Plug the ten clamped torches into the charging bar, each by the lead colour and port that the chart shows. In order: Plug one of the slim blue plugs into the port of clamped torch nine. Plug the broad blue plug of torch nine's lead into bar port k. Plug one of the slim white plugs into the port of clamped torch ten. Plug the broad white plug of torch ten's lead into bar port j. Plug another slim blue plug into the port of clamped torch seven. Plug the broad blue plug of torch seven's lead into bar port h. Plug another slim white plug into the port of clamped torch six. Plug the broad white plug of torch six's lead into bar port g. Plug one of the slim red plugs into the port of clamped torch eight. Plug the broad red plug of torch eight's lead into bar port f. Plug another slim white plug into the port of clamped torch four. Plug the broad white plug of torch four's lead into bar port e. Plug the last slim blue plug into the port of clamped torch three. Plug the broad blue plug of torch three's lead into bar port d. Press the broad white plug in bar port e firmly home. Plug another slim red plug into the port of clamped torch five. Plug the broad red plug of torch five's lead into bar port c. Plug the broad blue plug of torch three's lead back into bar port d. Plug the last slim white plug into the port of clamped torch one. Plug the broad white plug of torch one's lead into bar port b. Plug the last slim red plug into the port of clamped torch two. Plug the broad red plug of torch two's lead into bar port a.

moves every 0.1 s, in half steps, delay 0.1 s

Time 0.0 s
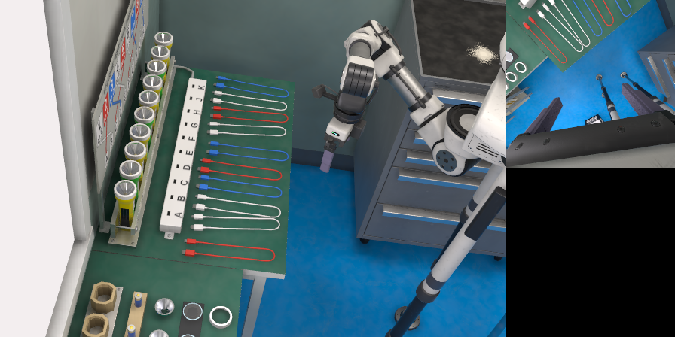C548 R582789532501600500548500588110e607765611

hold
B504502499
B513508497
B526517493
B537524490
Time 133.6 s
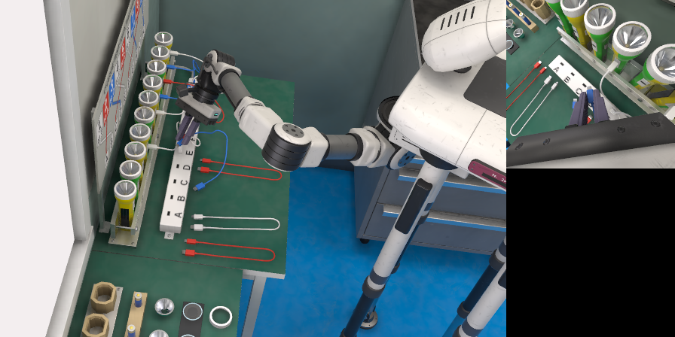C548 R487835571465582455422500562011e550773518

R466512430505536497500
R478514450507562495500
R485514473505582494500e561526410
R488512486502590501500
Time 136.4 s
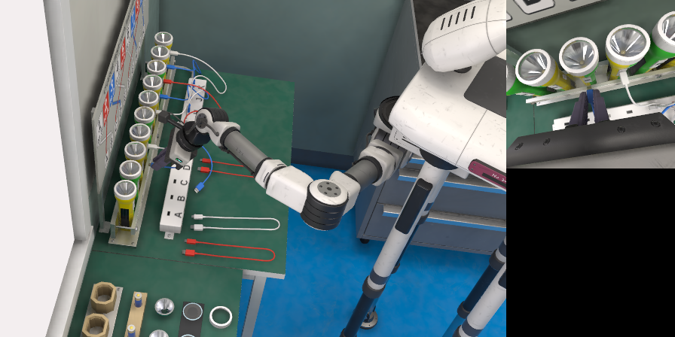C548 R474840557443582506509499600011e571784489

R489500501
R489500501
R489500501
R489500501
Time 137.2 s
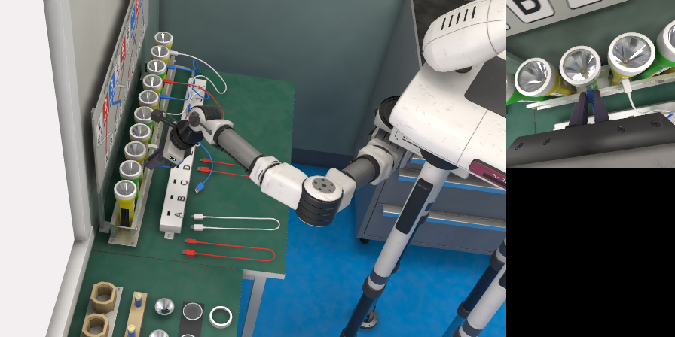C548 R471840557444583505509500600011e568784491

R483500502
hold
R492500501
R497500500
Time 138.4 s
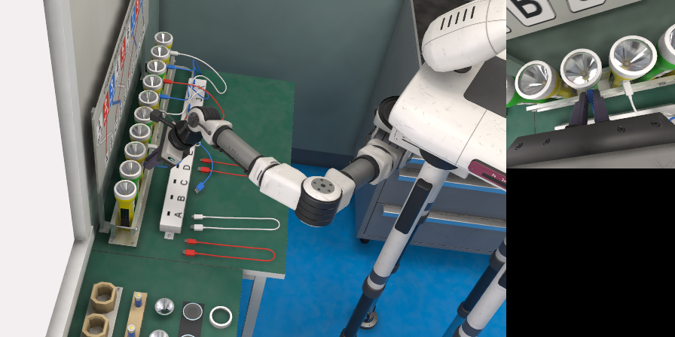C548 R470840557443582506509499600011e568784491

hold
hold
hold
hold
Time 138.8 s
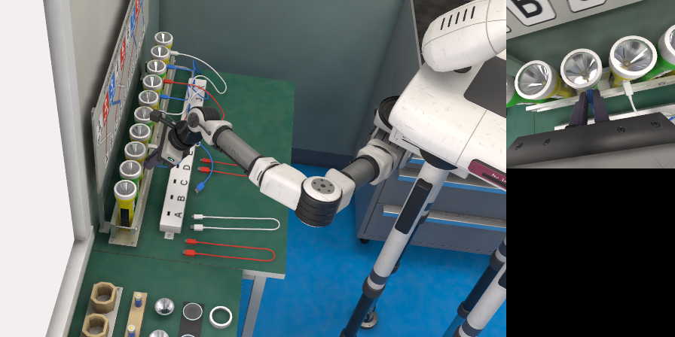C548 R470840558443582506509499600023e568784490

hold
R507490498
R517472498
R536466503500490500500
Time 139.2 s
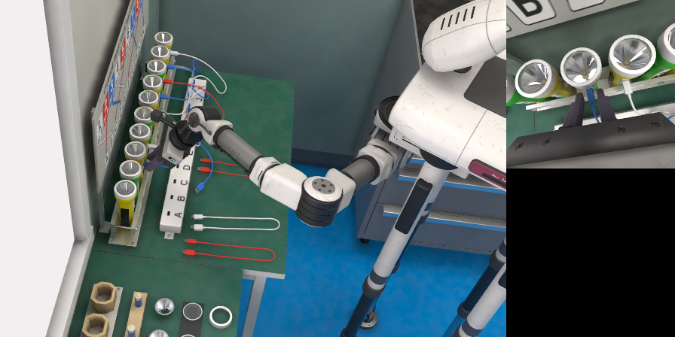C548 R471838557443582506509499600024e570782490

R560474511503470500500
R575494518507452501500e506474505
R583514524510436503500e489482517
R587528528511428509500e471488531
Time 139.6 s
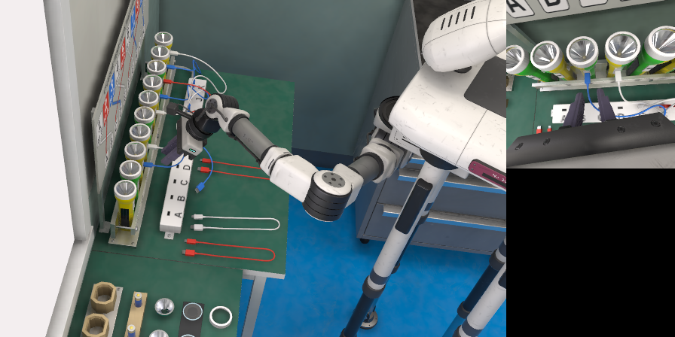C548 R482834559443582496489496599024e572777490

R589532529510426513500e458494541
R585536528509428517500e447504548
R579546526508430522500e437520557
R562562521508442522500
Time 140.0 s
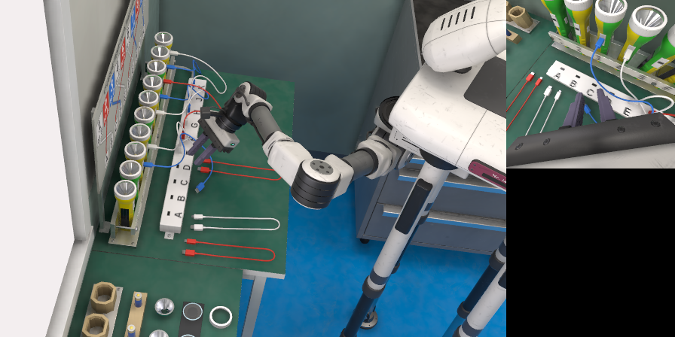C548 R503842566444577469435483575024e560778501

R534578512506458518500
R513576503503474512500
R504560501501484508500e474510533
R503536500e487488523
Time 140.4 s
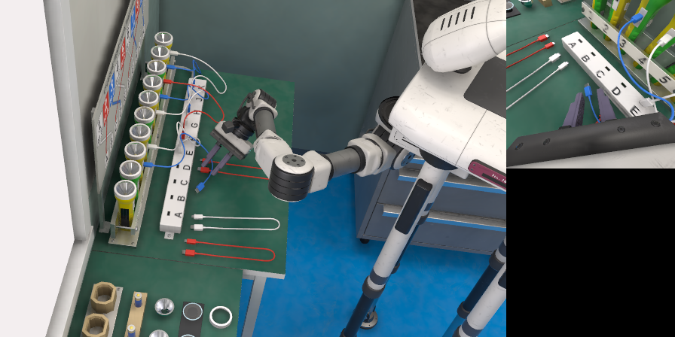C548 R510857568446571456420472553024e552785509

R501514498500498500500
R500504500
hold
hold
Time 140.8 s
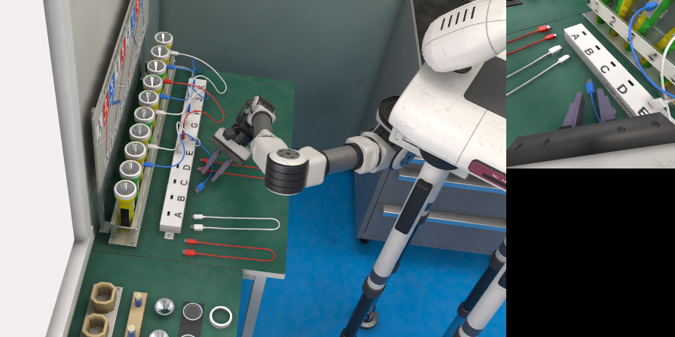C548 R510860567446571455419471551024e551784510

hold
R492508491
R485518483501498498500
R482522484
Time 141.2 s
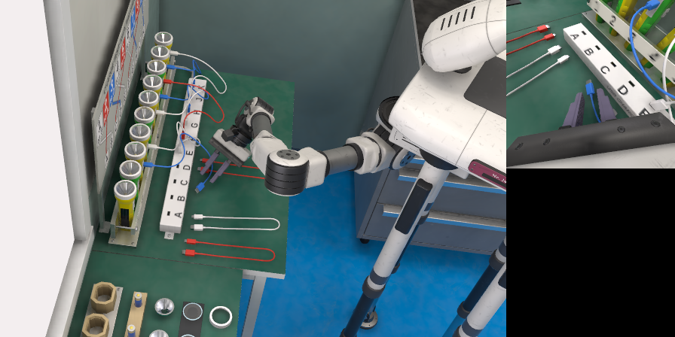C548 R509862566446571455419471551024e551784510

R486520486
R489518489
R491516493
R494510495
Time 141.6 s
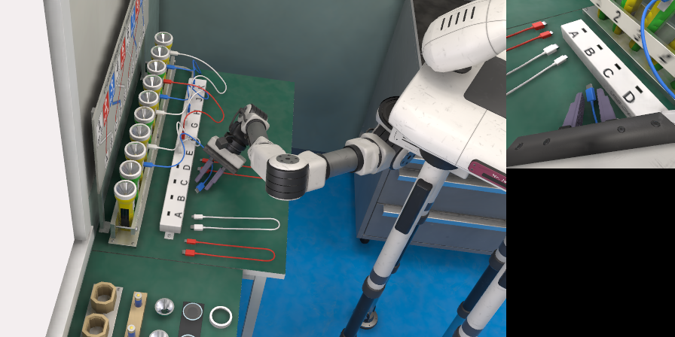C548 R506866564447572455418471550024e552786508

hold
R498504499502500501476
hold
hold
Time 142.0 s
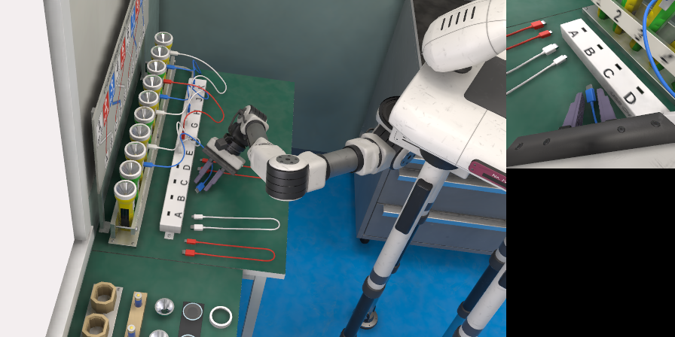C548 R506866564447572455419471550024e552787508

hold
hold
hold
R500492500
R502476501
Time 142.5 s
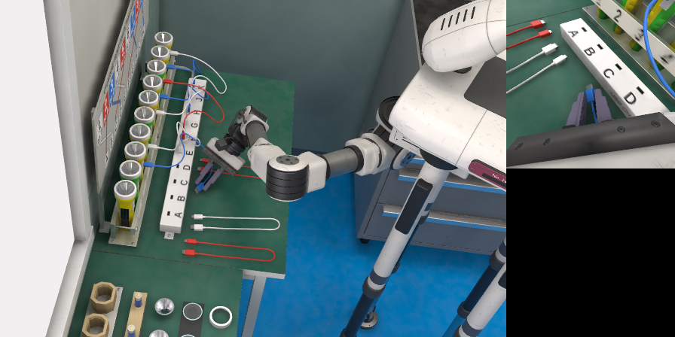C548 R506866563446572455419471550017e552787508

R503466502
R503464502
R503474502
R502488501
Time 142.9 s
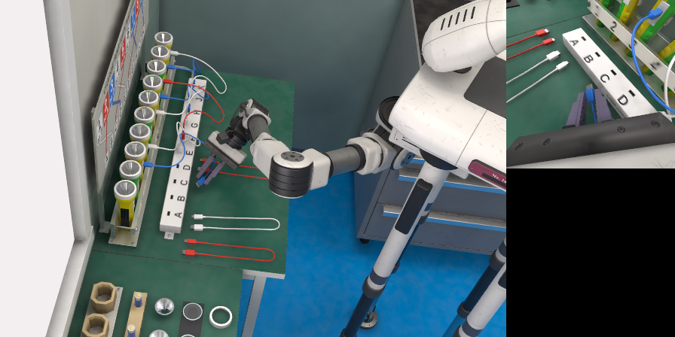C548 R507859564446572455419470550017e553782507

hold
hold
R498480503512494504500
R492462507527488511500
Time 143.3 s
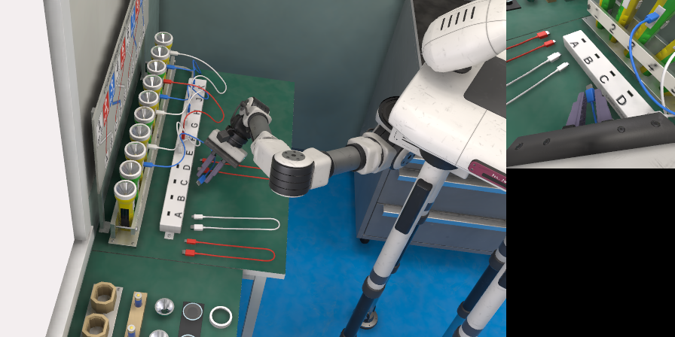C548 R506857564446573457418468548017e554782506

R487454510548478517500e539516444
R482458514566470519500e548542433
R475472516576466519500e551568428
R471486521580462518500e548586436
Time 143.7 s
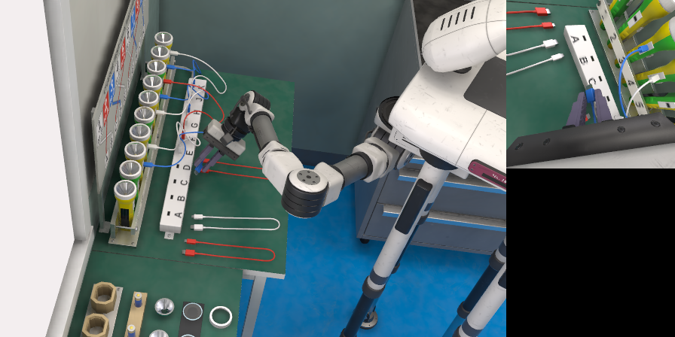C548 R503848567443580480418444509017e564790493

R470494522584460513500
R470496522585460508500
R470494519584462503500
R471496521584462497500
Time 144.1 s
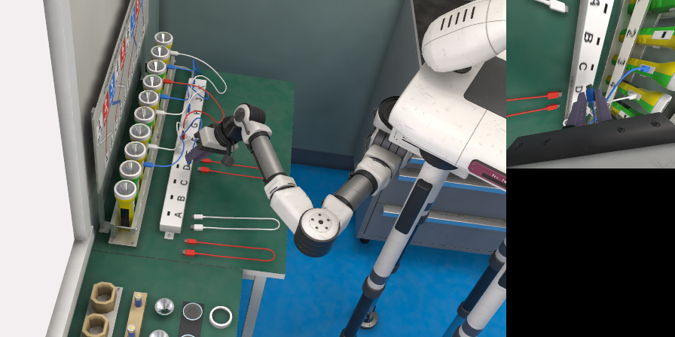C548 R496847572440579514427454449017e574812484

R471506521580464492500
R472518516574470490500
R479526511553480491500
R488530506529488495500
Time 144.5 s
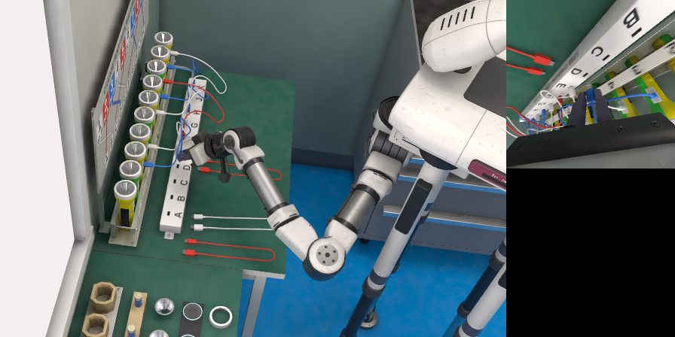C548 R490850576440569540441495420017e582835485

R495522503511496499500
R497508500
R500500500500500500500
hold
hold
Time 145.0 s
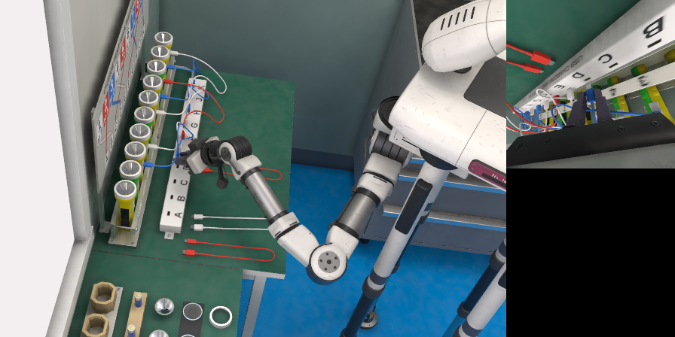C548 R489852576439567543442500418017e583839486

hold
R500504500
R500510500
R500512500500498497500
R500510500
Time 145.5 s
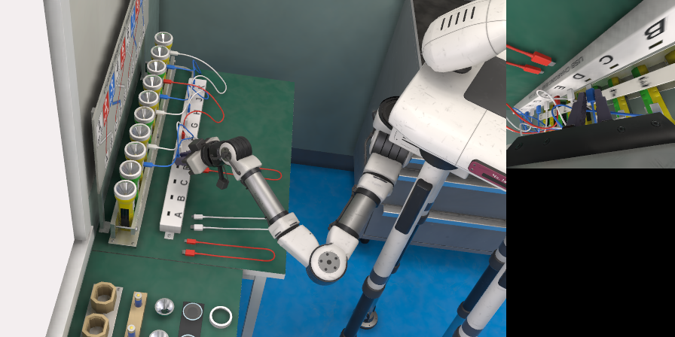C548 R490853576439567543442499418017e584839486

R500510500
R500512500
R500514500
R500516500
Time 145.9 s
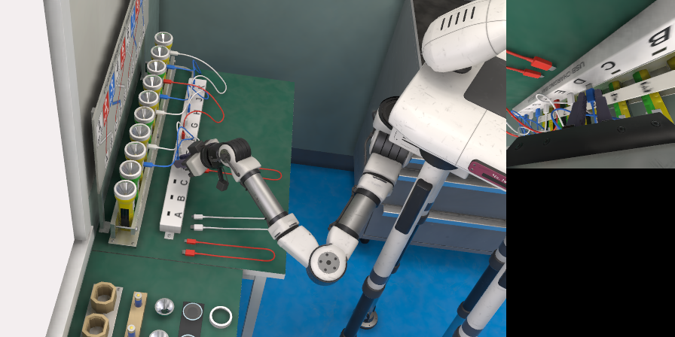C548 R490856576439568542443500418017e584841487

R500518500
R499520502
R499522502
R499524502
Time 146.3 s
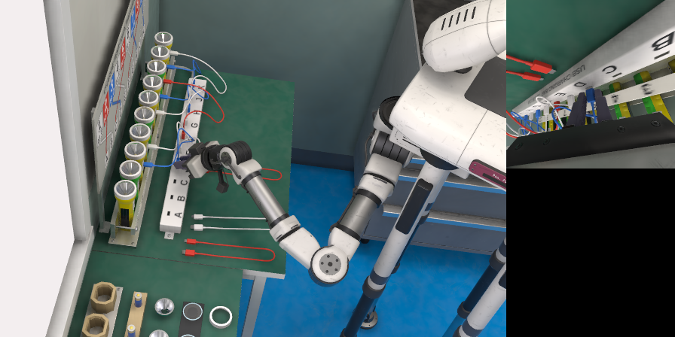C548 R490857576438566542443500418017e585842487

hold
hold
R500508500
R501500498
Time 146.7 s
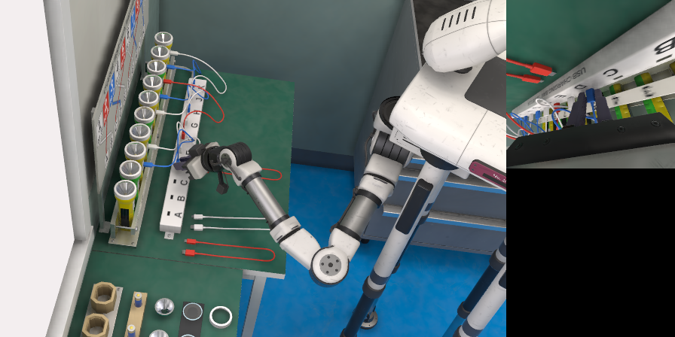C548 R490858576438566543443500418017e585843487

R501498498
hold
R500498500
hold
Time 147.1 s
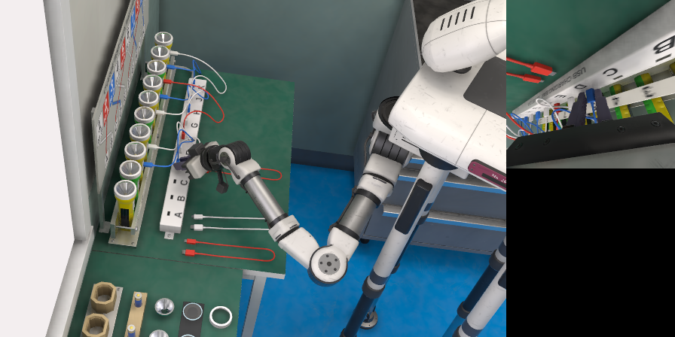C548 R490858576440568542443500418017e584842487

R500498500500500500513
hold
hold
hold
hold
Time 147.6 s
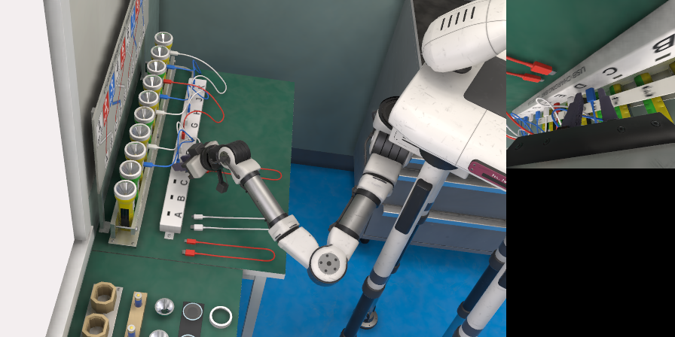C548 R490857576440568542443500418030e584841487

hold
R504498498
R516486490
R527474485502500504495
R529482515510500513500
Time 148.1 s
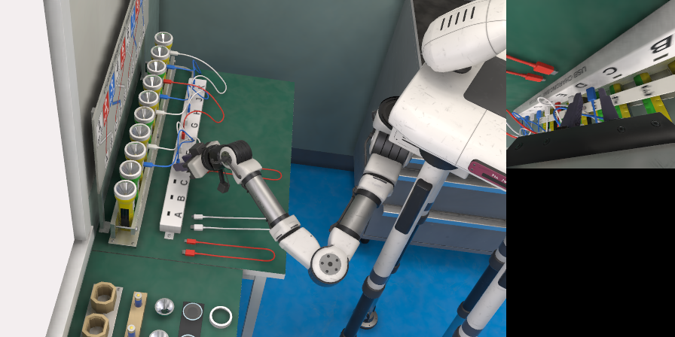C548 R491856575440568542443500418030e586841486

R524498550515500522500
R515510558517500524500
R506510548514500518500
R502506527507500511500
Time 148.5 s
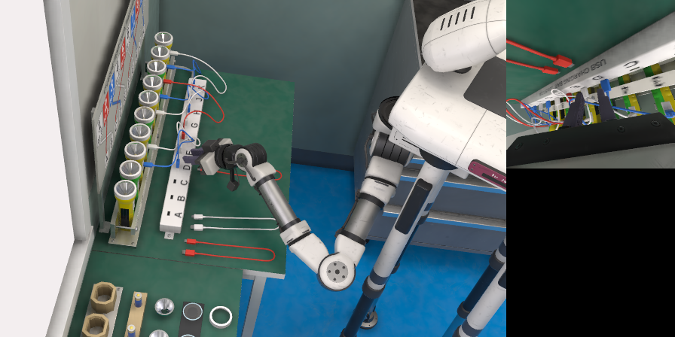C548 R496855584430553549443501418025e593854490

hold
hold
hold
Re497486490
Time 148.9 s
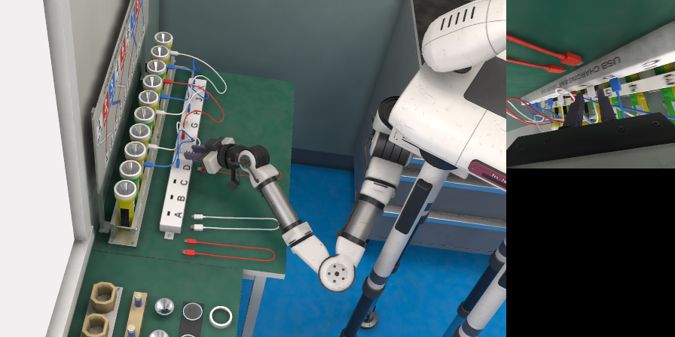C548 R497855586429550549443500418025e594856491

Re492464478
Re487450472
Re487446472
Re489454479
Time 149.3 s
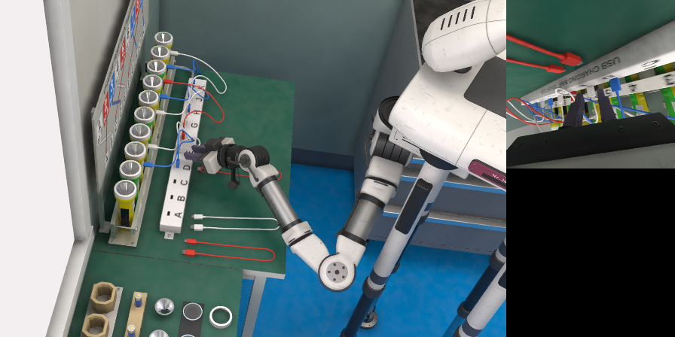C548 R497855586429550549443500418025e591846486

hold
hold
R489506507
R482512514500502500500
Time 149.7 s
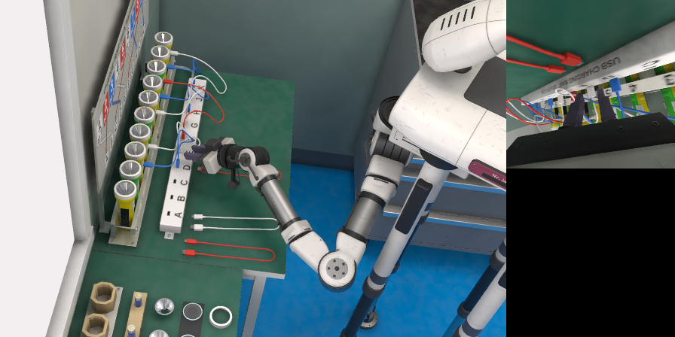C548 R496855586429550549443500418025e590844485

R479514517
R478510515
R479506514
R482504514
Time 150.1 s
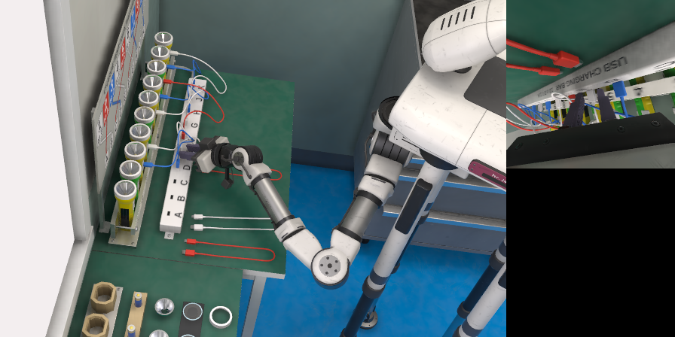C548 R492858589429550550442500418025e585845488

hold
hold
R500500500
R500500500500500500475
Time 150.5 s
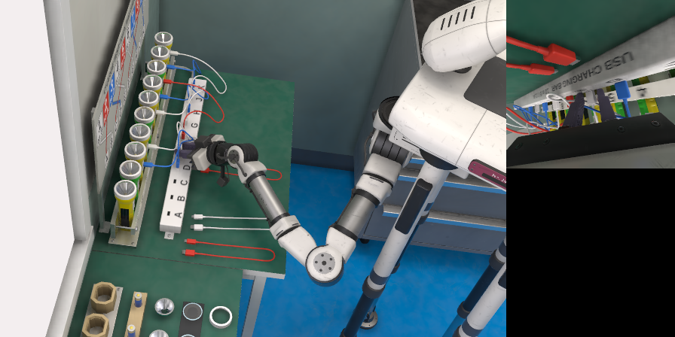C548 R490858591429550550442500418025e584845489

hold
hold
hold
hold
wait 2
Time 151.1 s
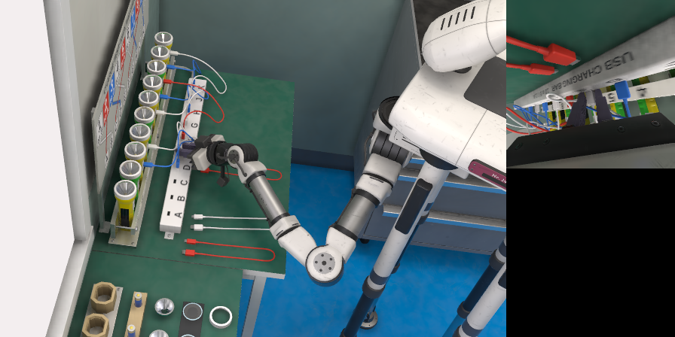C548 R490858591429550550442500418017e584845489

hold
R499506502
R499510502e500500500
R497516500e500502500
R497518500e502504501
R497518500e500504503
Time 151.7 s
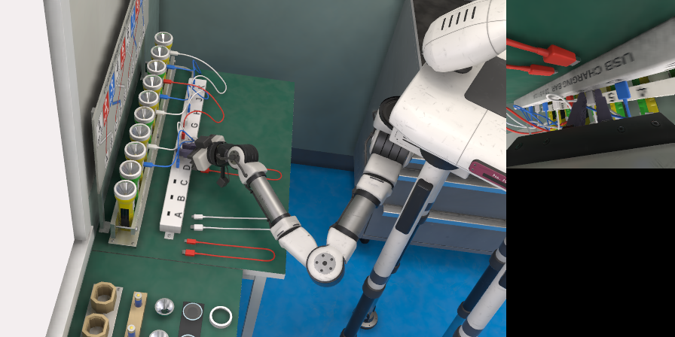C548 R490858591429549551442500418017e584845489

Re496500502
R499508502
R500500500
R500498500
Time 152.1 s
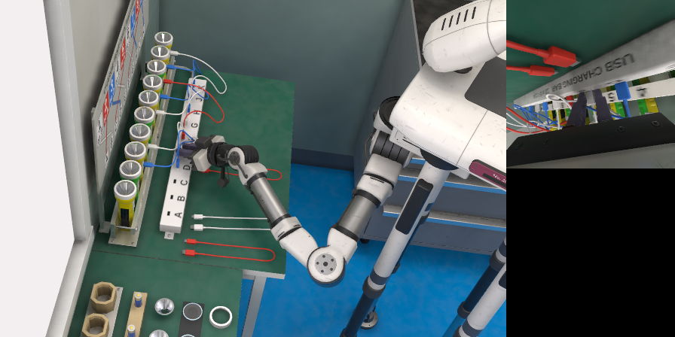C548 R490858591429549550442500418017e584845489

hold
hold
R500504500
R497512500
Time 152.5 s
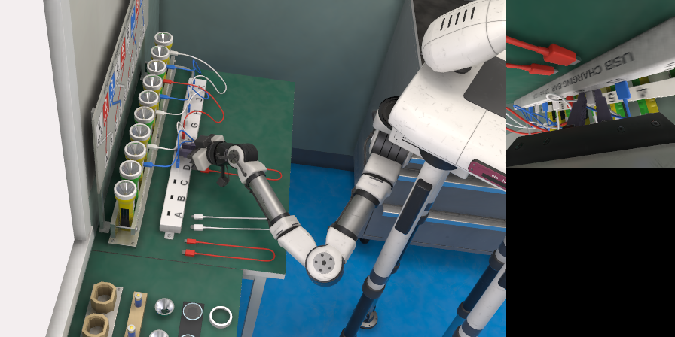C548 R490858591429550550442501418017e584845489

R497518500
R497524500
hold
hold
